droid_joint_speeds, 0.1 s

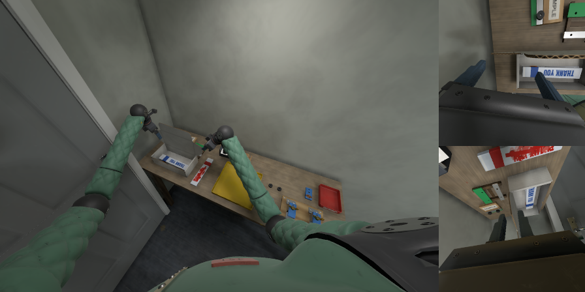R joints 15 9 -15 109 33 -86 -26, 763 -71 207, 40 49 -78, -77 64 0, 26. L joints 43 20 -28 76 -147 91 -33, 967 240 207, 25 -8 -96, -78 -60 -15, 106. Torso joints 907. Base. Head -13 46. Camera 144 -17 866, 67 -16 -73, -22 -97 0

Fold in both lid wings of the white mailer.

[0.03, -0.06, -0.05, -0.16, -0.05, 0.10, -0.03, 0.77, 0.13, 0.06, -0.28, -0.20, 0.17, -0.22, 0.10, 0.04, -0.015, 0.000, 0.000, 0.00, 0.00, 0.00]
